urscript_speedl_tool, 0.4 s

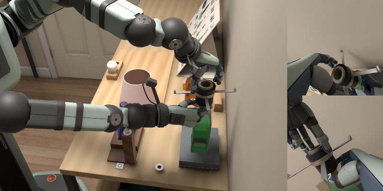R 136 558 623, 66 20 73, 74 1 -67, 14, tips 13 21 104, 13 58 105, 5 38 53, -8 36 47. L 139 493 627, 1 100 -1, -86 0 -51, 67, tips 13 0 105, 20 -78 106, 5 -79 106, -8 -34 55. Base. Camera 1545, -3 64 77, 100 5 0

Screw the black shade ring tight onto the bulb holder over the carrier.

speedl(in_tool([0.000, 0.000, 0.000, 0.00, 0.00, 0.00]), a=5) # right
rq_move(255) # right
set_thumb([0.000, 0.000, 0.000]) # right
set_index([0.000, 0.000, 0.000]) # right
set_middle([0.000, 0.000, 0.000]) # right
set_ring([0.000, 0.000, 0.000]) # right
speedl(in_tool([0.006, 0.002, -0.003, 0.00, 0.02, -1.10]), a=5) # left
rq_move(44) # left
set_thumb([0.000, 0.000, 0.000]) # left
set_index([0.000, 0.000, 0.000]) # left
set_middle([0.000, 0.000, 0.000]) # left
set_ring([0.000, 0.000, 0.000]) # left
set_base([0.000, 0.000, 0.000])
